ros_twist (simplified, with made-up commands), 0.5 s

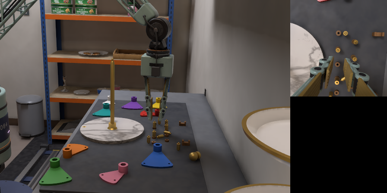R 860 -187 864, 0 0 -100, 99 -11 0, 28. Base. Camera 853 -1413 1293, -3 96 -28, 100 4 3

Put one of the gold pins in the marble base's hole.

twist: {linear: {x: -0.004, y: 0.054, z: 0.003}, angular: {x: 0.00, y: 0.00, z: 0.00}}
gripper: {position: 0.028}
cmd_vel: {linear: {x: 0.000, y: 0.000}, angular: {z: 0.000}}
